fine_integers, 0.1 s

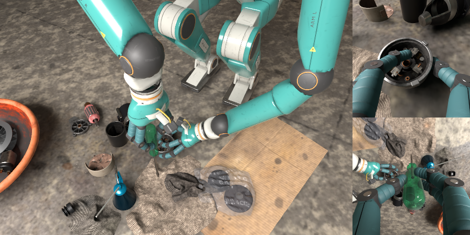R 571 76 337, 2 -2 -100, 96 -28 2, 13, tips 0 -15 145, 12 12 145, -12 18 146. L 411 -26 37, 35 -76 -55, -93 -34 -12, 50, tips 0 37 147, 12 -7 147, -12 -52 147. Camera 828 325 846, -51 -36 -78, -54 84 -4
57124,7616,33711,24882,18674,2,1280,0,-1475,14477,1151,1232,14533,-1152,1799,14613,41129,-2565,3714,19404,-14552,11458,4953,0,3696,14692,1151,-702,14674,-1152,-5234,14697

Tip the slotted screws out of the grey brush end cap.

57126,7615,33736,24880,18672,2,0,0,1275,13032,1152,-730,13562,-1151,-991,13224,41138,-2531,3717,19402,-14542,11470,3497,0,1502,14214,1152,-417,14466,-1152,-2278,14471
